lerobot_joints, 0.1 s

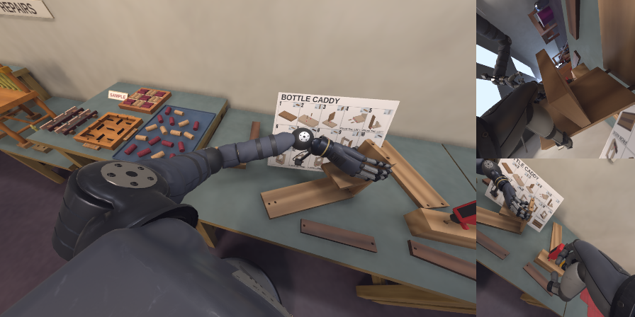R joints 74 80 -44 110 97 -82 2, 467 -362 315, 0 0 -100, 87 49 0, 7, tips 18 31 106, 18 62 107, 7 44 74, -10 41 66, -21 39 60. L joints 45 22 -49 88 104 -36 -142, 611 -68 170, 78 -61 -13, 61 79 2, 96, tips 15 12 123, 21 -99 125, 4 -99 125, -12 -100 122, -27 -94 108. Torso joints 663. Base. Head 40 51. Camera 109 49 569, 48 41 -77, 64 -77 0
{"right_j1.pos": 73.8, "right_j2.pos": 80.1, "right_j3.pos": -44.1, "right_j4.pos": 109.9, "right_j5.pos": 97.3, "right_j6.pos": -82.0, "right_j7.pos": 1.6, "right_grip.pos": 7, "right_thumb_x.pos": 17.5, "right_thumb_y.pos": 31.2, "right_thumb_z.pos": 106.2, "right_index_x.pos": 17.8, "right_index_y.pos": 62.3, "right_index_z.pos": 107.4, "right_middle_x.pos": 6.5, "right_middle_y.pos": 43.9, "right_middle_z.pos": 73.7, "right_ring_x.pos": -9.7, "right_ring_y.pos": 40.5, "right_ring_z.pos": 66.0, "right_little_x.pos": -21.4, "right_little_y.pos": 39.0, "right_little_z.pos": 59.6, "left_j1.pos": 44.8, "left_j2.pos": 22.3, "left_j3.pos": -48.9, "left_j4.pos": 88.4, "left_j5.pos": 104.1, "left_j6.pos": -36.3, "left_j7.pos": -141.5, "left_grip.pos": 100, "left_thumb_x.pos": 14.8, "left_thumb_y.pos": 11.6, "left_thumb_z.pos": 123.1, "left_index_x.pos": 21.1, "left_index_y.pos": -98.9, "left_index_z.pos": 124.6, "left_middle_x.pos": 4.2, "left_middle_y.pos": -99.1, "left_middle_z.pos": 125.1, "left_ring_x.pos": -12.1, "left_ring_y.pos": -99.6, "left_ring_z.pos": 121.6, "left_little_x.pos": -26.9, "left_little_y.pos": -93.5, "left_little_z.pos": 107.5, "t1.pos": 662.7, "forward.pos": 0.0, "left.pos": 0.0, "turn_left.pos": 0.0, "pan.pos": 40.1, "tilt.pos": 50.8}

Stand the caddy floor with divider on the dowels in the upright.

{"right_j1.pos": 73.8, "right_j2.pos": 80.0, "right_j3.pos": -44.1, "right_j4.pos": 109.9, "right_j5.pos": 97.3, "right_j6.pos": -82.0, "right_j7.pos": 1.6, "right_grip.pos": 7, "right_thumb_x.pos": 18.1, "right_thumb_y.pos": 30.8, "right_thumb_z.pos": 106.4, "right_index_x.pos": 17.9, "right_index_y.pos": 61.9, "right_index_z.pos": 107.2, "right_middle_x.pos": 6.5, "right_middle_y.pos": 44.0, "right_middle_z.pos": 74.0, "right_ring_x.pos": -9.8, "right_ring_y.pos": 40.2, "right_ring_z.pos": 65.5, "right_little_x.pos": -20.8, "right_little_y.pos": 39.0, "right_little_z.pos": 59.0, "left_j1.pos": 44.3, "left_j2.pos": 22.1, "left_j3.pos": -48.7, "left_j4.pos": 87.8, "left_j5.pos": 104.3, "left_j6.pos": -36.5, "left_j7.pos": -142.5, "left_grip.pos": 84, "left_thumb_x.pos": 12.6, "left_thumb_y.pos": -31.9, "left_thumb_z.pos": 126.2, "left_index_x.pos": 20.1, "left_index_y.pos": -73.6, "left_index_z.pos": 125.5, "left_middle_x.pos": 3.9, "left_middle_y.pos": -84.6, "left_middle_z.pos": 124.4, "left_ring_x.pos": -11.5, "left_ring_y.pos": -95.4, "left_ring_z.pos": 122.3, "left_little_x.pos": -27.8, "left_little_y.pos": -95.0, "left_little_z.pos": 106.7, "t1.pos": 662.6, "forward.pos": 0.1, "left.pos": 0.0, "turn_left.pos": 0.0, "pan.pos": 39.9, "tilt.pos": 50.8}
